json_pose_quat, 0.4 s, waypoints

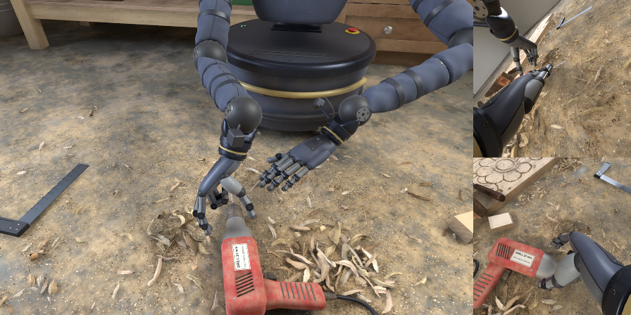R 687 -74 85, 35 43 -83, 29 -89 -34, 83, tips 15 -2 124, 24 96 125, 6 96 125, -10 40 66, -22 39 60. L 503 52 55, 12 -14 -98, -61 78 -18, 28, tips 56 -104 74, 27 -141 101, 5 -153 102, -17 -145 97, -40 -123 85. Camera 1092 32 586, -76 -17 -62, -21 98 -1
{"right": {"position": [0.687, -0.074, 0.085], "rotation": [0.204, -0.950, -0.108, -0.209], "gripper": 0.083, "thumb": [0.015, -0.002, 0.124], "index": [0.024, 0.096, 0.125], "middle": [0.006, 0.096, 0.125], "ring": [-0.010, 0.040, 0.066], "little": [-0.022, 0.039, 0.060]}, "left": {"position": [0.503, 0.052, 0.055], "rotation": [0.034, -0.324, 0.942, -0.084], "gripper": 0.028, "thumb": [0.056, -0.104, 0.074], "index": [0.027, -0.141, 0.101], "middle": [0.005, -0.153, 0.102], "ring": [-0.017, -0.145, 0.097], "little": [-0.040, -0.123, 0.085]}}

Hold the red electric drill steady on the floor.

{"right": {"position": [0.694, -0.057, 0.043], "rotation": [0.204, -0.950, -0.107, -0.210], "thumb": [0.015, -0.002, 0.125], "ring": [-0.010, 0.040, 0.067], "little": [-0.021, 0.039, 0.060]}, "left": {"thumb": [0.055, -0.105, 0.074], "index": [0.027, -0.143, 0.097]}}
